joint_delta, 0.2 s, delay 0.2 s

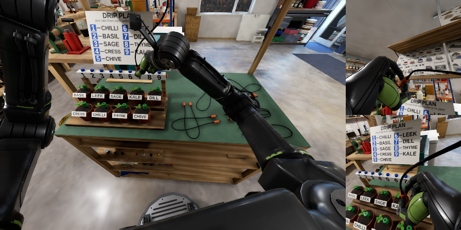R joints 73 19 -49 106 40 -85 97, 550 32 267, 23 68 -69, 96 -27 5, 2, tips 18 34 107, 19 57 108, 6 44 65, -10 42 58, -22 41 53. L joints 79 19 -32 106 -2 -70 67, 594 119 535, 93 -29 -22, -33 -39 -86, 2, tips 19 -34 107, 19 -57 108, 7 -45 63, -10 -43 56, -22 -42 51. Torso joints 376. Base. Camera 101 -16 493, 65 -14 -74, -21 -98 0

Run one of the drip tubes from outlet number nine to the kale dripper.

R533560557475560486448498t500502499i501495498m500500500r500500500l500500500 L458428457483443389642499t500496498i500504497m500500500r500500501l501501501 B500500500
